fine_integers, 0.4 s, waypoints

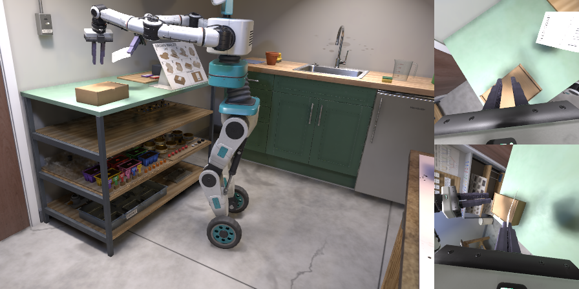R 605 20 1078, 13 74 -66, -4 -66 -75, 0. L 695 212 1043, 25 -24 -94, -71 -70 -1, 26. Base. Camera -240 1819 1307, 16 -92 -37, -98 -19 5
60506,1964,107784,-22873,1167,-1299,27,69522,21150,104264,27414,-11546,4895,2599,0,0,0

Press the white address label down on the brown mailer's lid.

61076,16056,102275,-19094,4422,-2641,1,69501,21117,104263,27399,-11545,4903,2600,-2,-5,0
